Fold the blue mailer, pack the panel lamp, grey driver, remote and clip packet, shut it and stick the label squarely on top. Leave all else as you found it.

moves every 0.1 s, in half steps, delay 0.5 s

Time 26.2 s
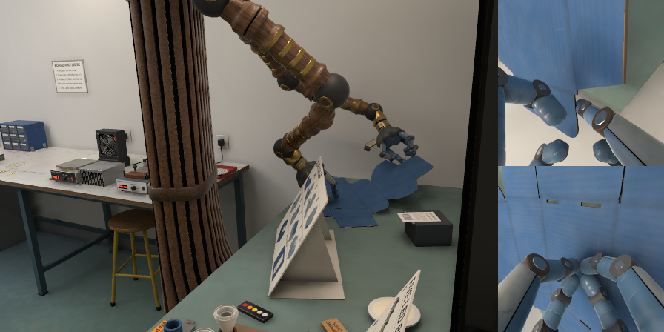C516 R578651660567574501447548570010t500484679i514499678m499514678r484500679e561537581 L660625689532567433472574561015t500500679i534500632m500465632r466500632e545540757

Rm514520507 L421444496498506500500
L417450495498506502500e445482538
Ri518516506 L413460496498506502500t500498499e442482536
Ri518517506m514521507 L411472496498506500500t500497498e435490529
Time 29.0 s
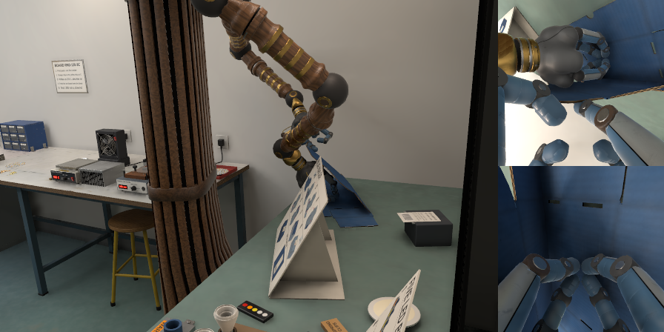C516 R578650659568573501447548570011t500484679i515500679m500515678r484500679e561537581 L565607687521564426482577562015t500500678i534500632m500465632r466500632e491503801

L601486501500496498500t500498499e560516482
L603492500500494498500t500497498e562520478
L603498500500492498500t500497499e561522474
L601512501500492498500t500498499e560528468
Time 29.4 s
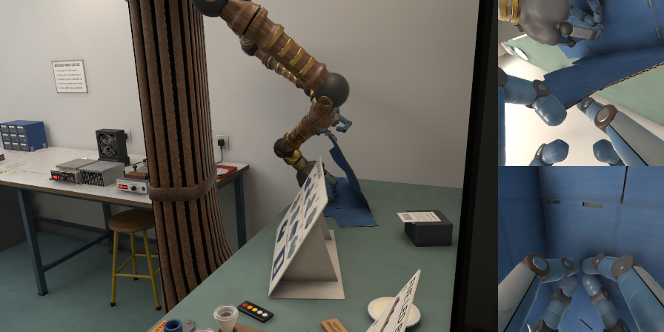C516 R578650660568574501447548570011t500484679i515500679m501515679r484500679e561536581 L588595687520565426482576562020t500505681i534500632m500465632r466500632e505499802

L597524499500492500500
L585530501
Rm512524508 L573534500502494498500e543536462
Rm512525508 L567538501502494498500e541534462
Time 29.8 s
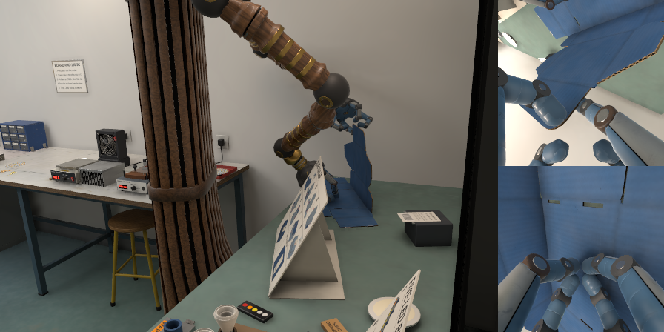C516 R578650660568574501447548570011t500484679i515500679m501515679r484500679e562537581 L611593688523564427480577561017t500502680i534500632m500465632r466500632e519502798

L561538506502494498500e535536461
L542530529500494498500e511532476
Ri523515507 L522516556498492498500e483524494
L501504581497492496500e457522510
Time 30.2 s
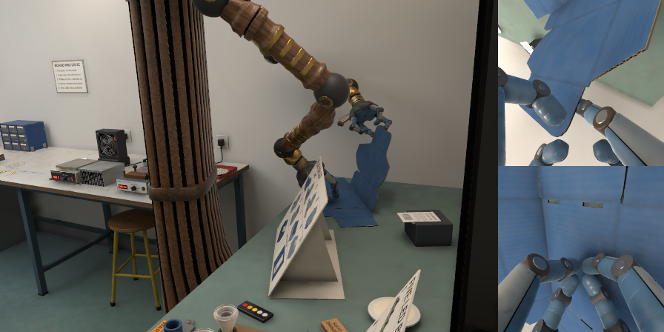C516 R578650660567574501447548570011t500484679i515500679m501515679r484500679e561536581 L631598688525564427477577560015t500500679i534500632m500465632r466500632e531510790

L484502593496492497500e443522514
Rm511525509 L465524585496494497500e436532507
L450550567496496497500e435544497
L444570548496496499500e440552486
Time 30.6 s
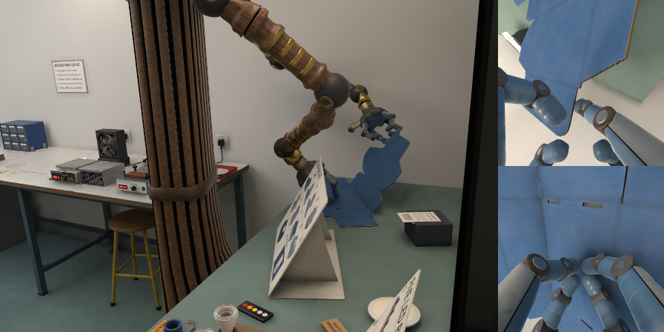C516 R578650659567574501447548570012t500484679i515500679m500515679r484500679e561536581 L643605692528564428476577559015t500500679i534500632m500465632r466500632e537517783

L444580536498496500500e449552479
L446586517e460550473
L446590505500500500500e469550468
L453592496e481550460
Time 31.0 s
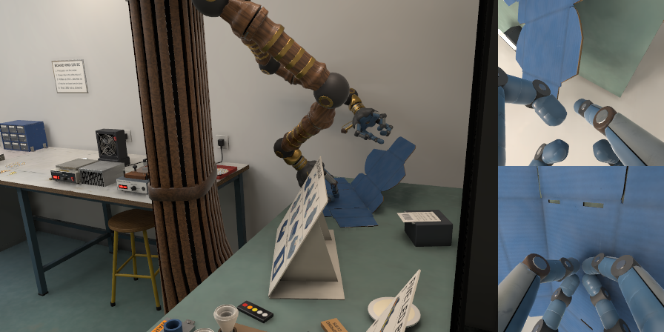C516 R578650660568574501447548570012t500484679i516500679m501515679r484500679e561536581 L639609711533560427475580555015t500500679i534500632m500465632r466500632e525522785

Ri522514507m510526508 L458592487e488548457
L461582477e491542461
L465566466e492534467
Ri523514508 L476538455e495520476
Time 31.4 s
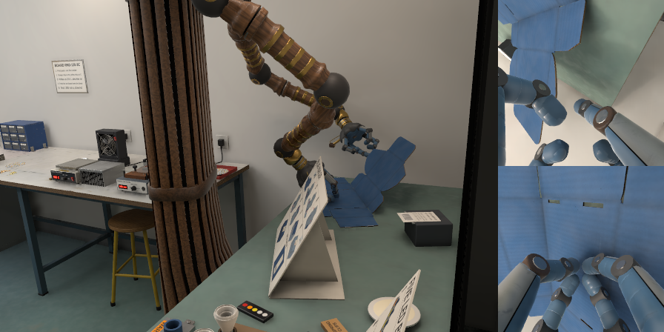C516 R578650660568574501447548570011t500484679i516500679m501515679r484500679e562536581 L627627718535559427474581553015t500500679i534500632m500465632r466500632e513533781

L487514449e498508488
L493502467
hold
Rm510526509
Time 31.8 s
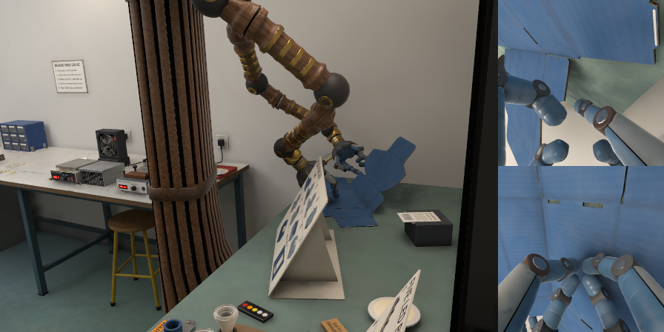C516 R578650660568574501447548570012t500484679i516500679m501515679r484500679e562536581 L618646715535558427475581552015t500500679i534500632m500465632r466500632e508544772

Rm509526509
hold
Ri523513508 Le494510489
Le485522478
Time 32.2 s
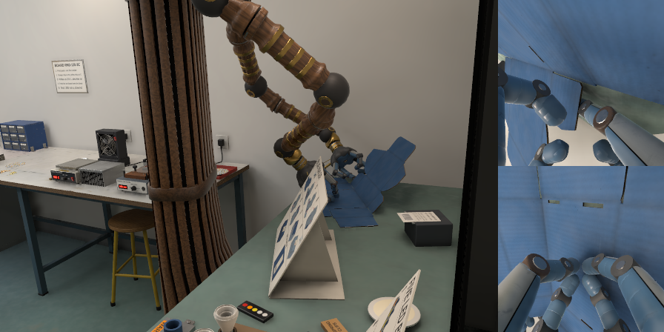C516 R578650659568574501447548570012t500484679i515501679m501516679r484500679e561536581 L615650707535559427474581553015t500500679i534500632m500465632r466500632e507547769

Le482526472
Le484526470
L500498498e484526468
Le486526468
Ri524513508 Le488524467
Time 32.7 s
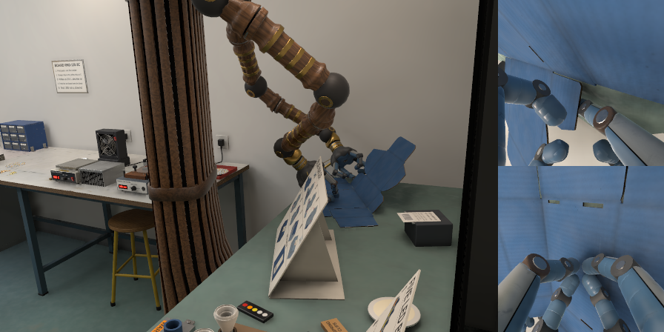C516 R578650659568574501447548570012t500484679i515501679m501515679r484500679e561536581 L615650707535559427474581553015t500500679i534500632m500465632r466500632e506548768

Le489524465
Le491524463
Ri524512508m509527509 Le491524463
Le493522461
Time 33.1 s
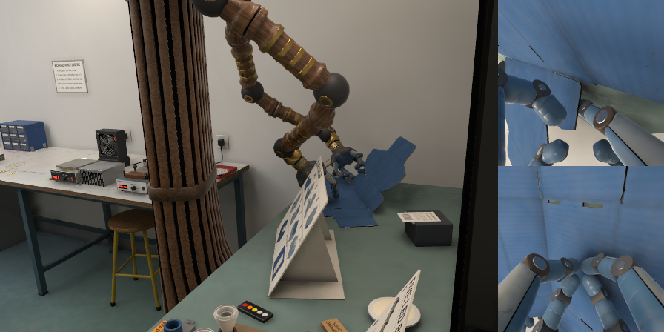C516 R578650659568574501447548570012t500484679i515500679m500515679r484500679e561536581 L615650707535559427474581553015t500500679i534500632m500465632r466500632e502553762

Rm508527509 Le495522460
Le497520460
Le499520460
Le501518460
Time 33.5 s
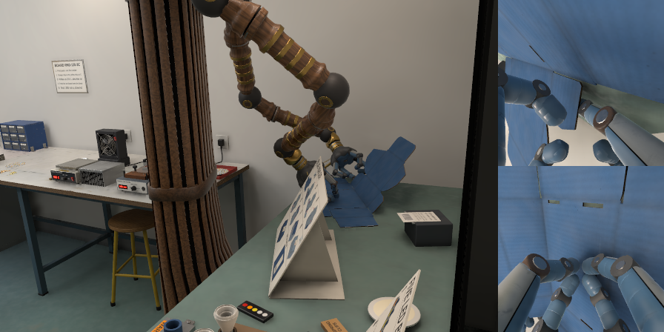C516 R578650659568574501447548570012t500484679i515500679m500515679r484500679e561536581 L615650707535559427474581553015t500500679i534500632m500465632r466500632e499559755

Le503516459
Le503516459
Ri525512508 Le505514461
Le507512463
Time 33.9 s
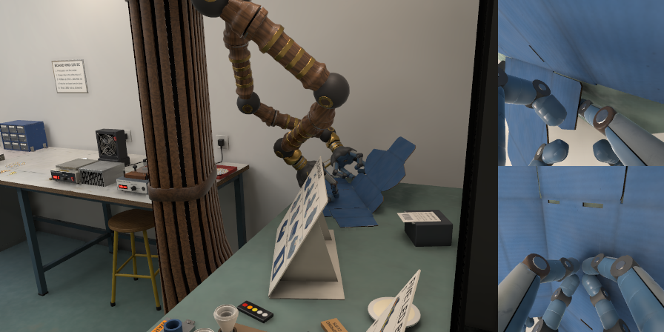C516 R578650659568574501447548570012t500484679i515500679m500515679r484500679e561536581 L615650707535559427474581553015t500500679i534500632m500465632r466500632e497564746

Ri525511508 Le507512463
Le507510465
Le510508468
Le510506470
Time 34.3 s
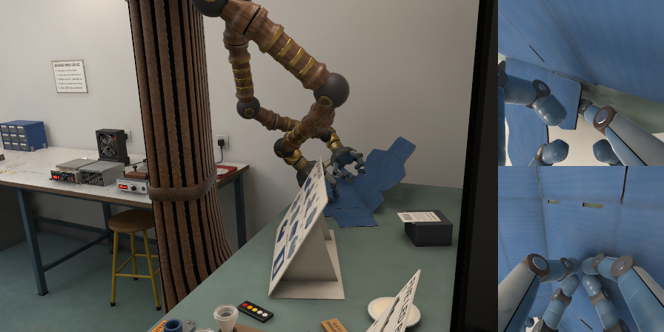C516 R578650659568574501447548570012t500484679i515500679m500515679r484500679e561536581 L615650707535559427474581553015t500500679i534500632m500465632r466500632e497568737

Le508506473
Le509506477
Le509504479
Rm508528509
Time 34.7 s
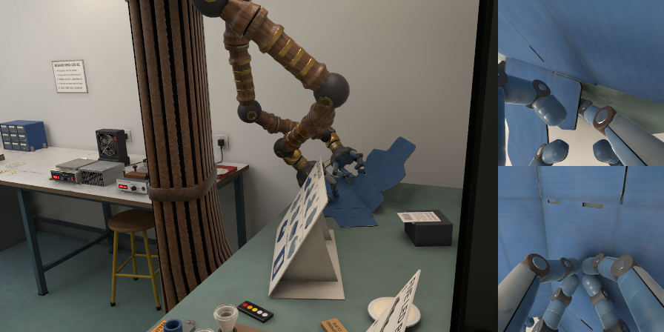C516 R578650659568574501447548570012t500484679i515500679m500515679r484500679e561536581 L615650707535559427474581553015t500500679i534500632m500465632r466500632e498571728

Ri526511508 Le508502483
hold
Rm507528509 Le508502483
hold
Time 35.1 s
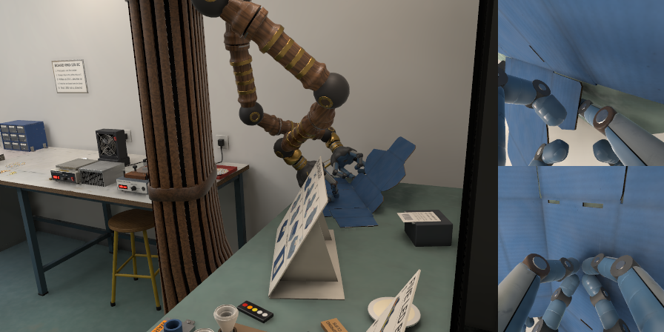C516 R578650659568574501447548570012t500484679i515500679m500515679r484500679e561536581 L615650707535559427474581553015t500500679i534500632m500465632r466500632e500572722

Le508500487
Ri526510509
Le507500489
hold
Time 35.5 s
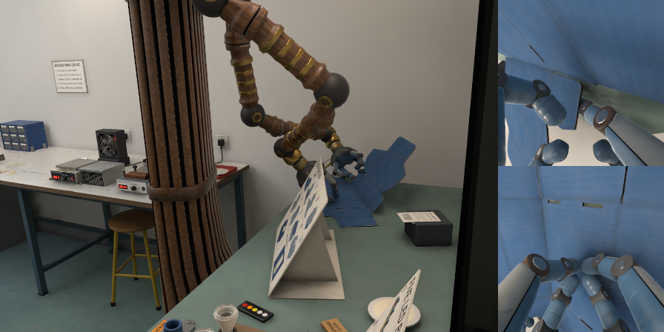C516 R578650659568574501447548570012t500484679i515500679m500515679r484500679e561536581 L615650707535559427474581553015t500500679i534500632m500465632r466500632e501573718

Le507502489
hold
Rm507529510 L489496495
L475490493502498500500
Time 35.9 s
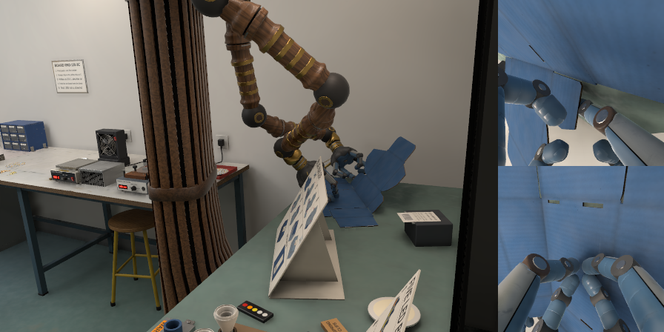C516 R578650659568574501447548570012t500484679i515500679m500515679r484500679e561536581 L615650707535559427474581553015t500500679i534500632m500465632r466500632e503573715

L466484490508494503500
Ri527510509 L466480490515486508500
L466478488518482512500
L466480486518482512500
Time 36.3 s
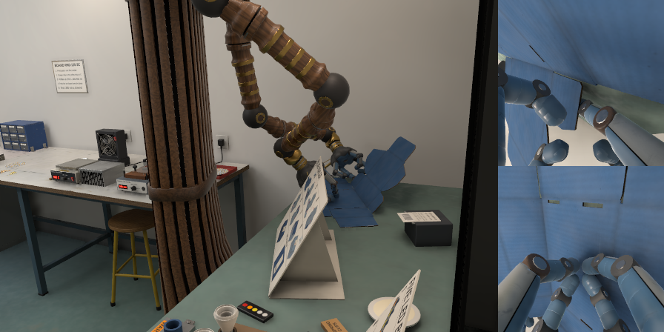C516 R578650659568574501447548570011t500484679i515500679m500515679r484500679e561537581 L615650707535559427474581553015t500500679i534500632m500465632r466500632e504574712

L469478482518484512500
L472474475518486514500
Rm506530509 L475474467513486510500t500499499
L480476458506486503500t500498499
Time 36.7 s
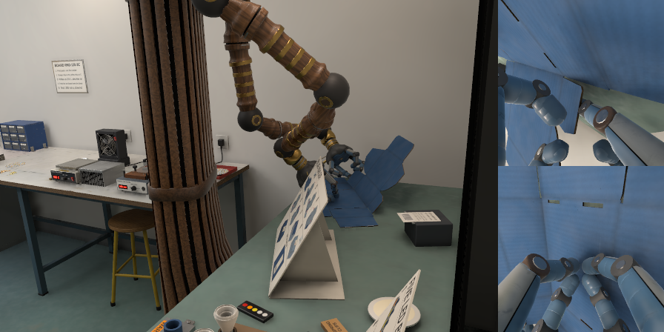C516 R578650660568574501447548570011t500484679i515500679m500515679r484500679e561536581 L609647706537564433469577556015t500500679i534500632m500465632r466500632e497575700

L487484451500488500500
L493492448498492498500
L501498449498496498500t500498499
L512502452
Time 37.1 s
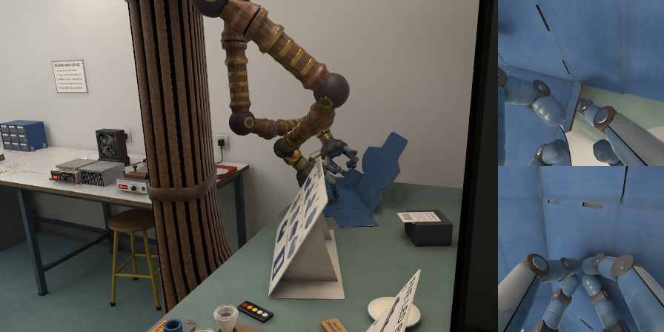C516 R578650660568574501447548570011t500484679i515500679m500515679r484500679e561537581 L603642703539576447455565561016t500501679i534500632m500465632r466500632e489575683

Rm506530510 L509500477
L494496517
Ri528509509 L490496544
L497500551
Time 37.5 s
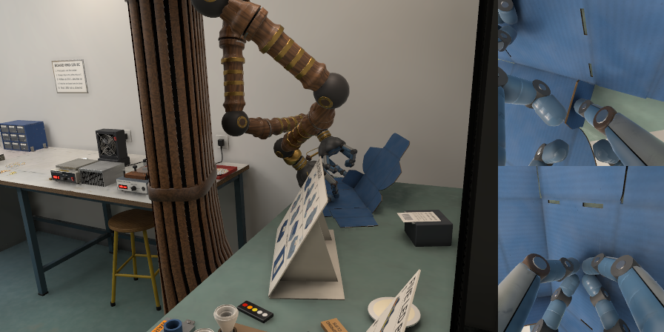C516 R578650659568574501447548570012t500484679i515500679m500516679r484500679e561537581 L600639695542577453449563558016t500501679i534500632m500465632r466500632e483572671

R494508497 L509506549
R497490494i528509510 L518510546t500501500
R508484499499500510500 L501498552
R523486507499502524500i520505506m505521506 L468480563
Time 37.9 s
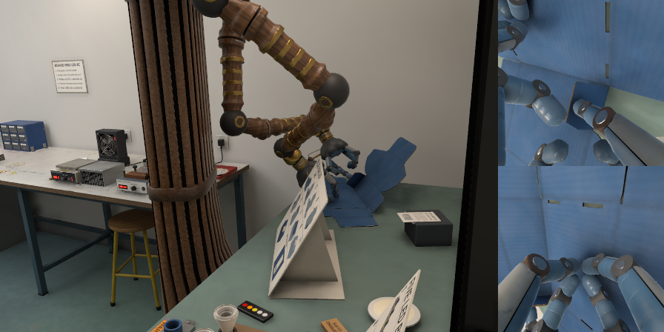C516 R578650659568574501447548570012t500484679i515500679m500516679r484500679e561537581 L601639689543577453448564557014t500499678i534500632m500465632r466500632e482572670

R532492510499502534500i515503504m502514504 L436476549500498498500
R536496511499500538500i508502502m500508502 L414490518e477486447
R536500511501500538500i501501500m499501500 L400504495498496500500e470480425
R538500513501500538500i495500499m498496499 L397510488498492500500e468478424
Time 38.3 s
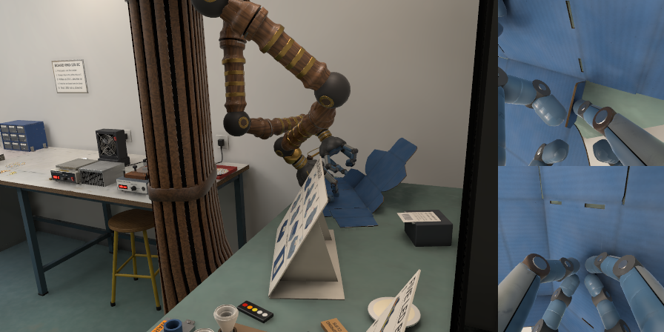C516 R578648659567574501446547570019t500484679i522504682m501523682r484500679e562536580 L603640700543577452449564557014t500499678i534500632m500465632r466500632e486574677

R538500513501500538500i491496497m497491497 L397510486498492500500e466474424
R538500515501500536500i486493495m496485495 L399510485500490500500e468470428
R539504517501502536500i486493494m496484494 L402512475500488500500e466466426
R541508517501502538500i489496495 L406514460500488502500e465460420
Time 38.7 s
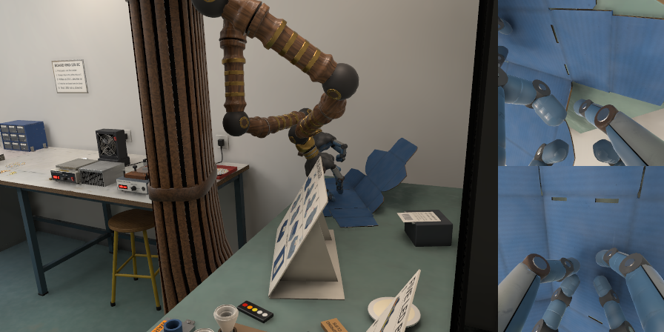C516 R583646661549587500438535570032t500484679i535508686m506536686r484500679e568528576 L591637710544576452449565556015t500500678i534500632m500465632r466500632e483573673

R534514514502500530500m499493497 L416516445500488502500e468452415
R521522507502500518500i497499499 L428516429501486504500e468442411
R508528503 L442514417503486504500e470434409
R504526499 L452516410503486504500e491428404
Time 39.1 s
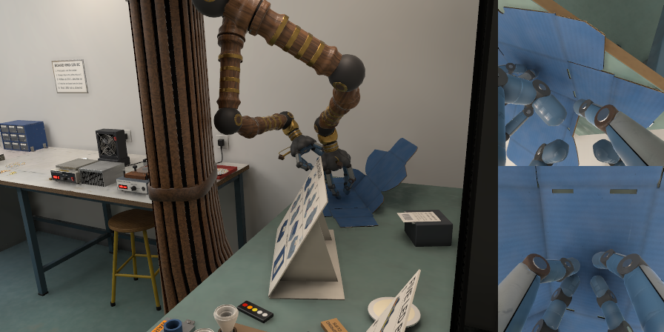C516 R590647664523597499430517570024t500484679i527505684m502528684r484500679e572523577 L569639708548575455445566552015t500500678i534500632m500465632r466500632e476567656

R499526496500500500500 L465522406503486504500e504428409
L482530408503486506500e488434429
Rt500499501m499501501 L493526432503488504500e480454456
L496512472
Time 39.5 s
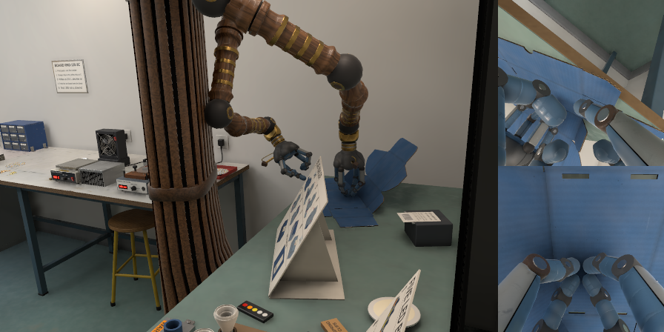C516 R597651667501600500429501570013t500484679i517501679m500516679r484500679e571523584 L552642697551576460440565546015t500500678i534500632m500465632r466500632e468557638

Rm499502501r499499501
Rt500498502r499498502
Rt500497502i500498502 L500498502
Ri501498502m499502502
